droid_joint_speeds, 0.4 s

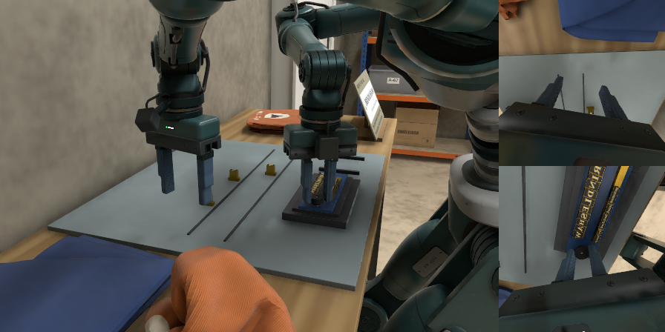R joints 81 -10 -103 104 -101 81 -3, 232 119 57, 0 0 -100, -87 -50 0, 25. L joints 106 53 -123 113 -89 68 -48, 413 246 90, 0 0 -100, 97 -25 0, 68. Torso joints 392. Base. Camera 98 796 355, 33 -88 -34, -94 -35 -1

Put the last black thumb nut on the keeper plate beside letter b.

[-0.18, 0.03, 0.12, 0.00, -0.14, 0.19, 1.87, 0.81, 0.00, 0.00, 0.00, 0.00, 0.00, 0.00, 0.00, 0.38, 0.000, 0.000, 0.000, 0.000]
